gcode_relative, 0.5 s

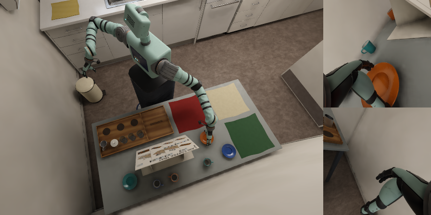R 398 -293 1062, 0 1 -100, 100 0 0, 72, tips 13 -3 105, 18 81 105, 3 82 106. L 8 711 853, 2 3 -100, -61 -79 -4, 81, tips 13 19 98, 18 -97 99, 3 -93 103. Base. Camera 431 667 2066, -25 -31 -92, -75 66 -2

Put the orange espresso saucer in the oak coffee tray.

T1 G91 G1 X0.0 Y0.0 Z0.0 A0.0 B0.0 C0.0 S72.1
T2 G91 G1 X0.3 Y0.1 Z8.3
T2 M100 (thumb) 0.4 1.0 -0.4
T2 M100 (middle) 0.0 1.0 0.9
